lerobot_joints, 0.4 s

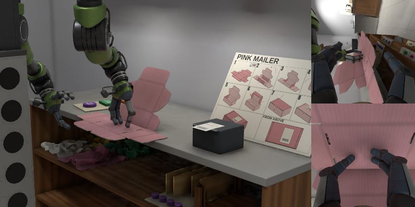R joints -44 4 73 -28 -106 -45, 354 -21 19, 0 0 -100, 2 100 0, 37, tips 0 -28 144, 12 26 146, -12 26 146. L joints 42 -13 73 28 -90 -141, 242 166 41, -2 -98 -17, 1 17 -98, 101, tips 0 60 146, 12 -58 147, -12 -58 147. Torso joints 827. Base. Camera -735 -1424 476, 65 73 -21, 75 -67 0
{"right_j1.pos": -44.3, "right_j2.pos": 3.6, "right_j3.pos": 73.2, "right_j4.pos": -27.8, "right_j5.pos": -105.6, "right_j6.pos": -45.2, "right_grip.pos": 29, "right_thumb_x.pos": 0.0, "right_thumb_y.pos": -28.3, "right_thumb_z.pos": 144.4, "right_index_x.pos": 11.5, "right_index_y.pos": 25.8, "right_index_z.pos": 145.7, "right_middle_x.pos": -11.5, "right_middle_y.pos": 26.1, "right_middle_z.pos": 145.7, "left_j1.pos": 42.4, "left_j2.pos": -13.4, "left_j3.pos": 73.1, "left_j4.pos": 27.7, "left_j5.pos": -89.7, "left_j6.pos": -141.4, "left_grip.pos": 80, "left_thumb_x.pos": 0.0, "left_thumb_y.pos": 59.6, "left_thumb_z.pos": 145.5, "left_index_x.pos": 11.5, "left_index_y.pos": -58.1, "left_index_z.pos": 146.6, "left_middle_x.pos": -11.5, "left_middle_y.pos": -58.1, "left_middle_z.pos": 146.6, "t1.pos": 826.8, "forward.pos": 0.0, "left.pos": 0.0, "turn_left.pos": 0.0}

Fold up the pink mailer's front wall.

{"right_j1.pos": -44.1, "right_j2.pos": 3.6, "right_j3.pos": 72.1, "right_j4.pos": -27.7, "right_j5.pos": -104.5, "right_j6.pos": -44.8, "right_grip.pos": 24, "right_thumb_x.pos": 0.0, "right_thumb_y.pos": -24.5, "right_thumb_z.pos": 144.2, "right_index_x.pos": 11.5, "right_index_y.pos": 24.1, "right_index_z.pos": 146.0, "right_middle_x.pos": -11.5, "right_middle_y.pos": 24.4, "right_middle_z.pos": 146.0, "left_j1.pos": 41.9, "left_j2.pos": -13.2, "left_j3.pos": 73.0, "left_j4.pos": 27.9, "left_j5.pos": -89.6, "left_j6.pos": -141.0, "left_grip.pos": 80, "left_thumb_x.pos": 0.0, "left_thumb_y.pos": 60.2, "left_thumb_z.pos": 145.6, "left_index_x.pos": 11.5, "left_index_y.pos": -58.4, "left_index_z.pos": 146.5, "left_middle_x.pos": -11.5, "left_middle_y.pos": -58.4, "left_middle_z.pos": 146.5, "t1.pos": 826.3, "forward.pos": 0.1, "left.pos": 0.0, "turn_left.pos": 0.0}
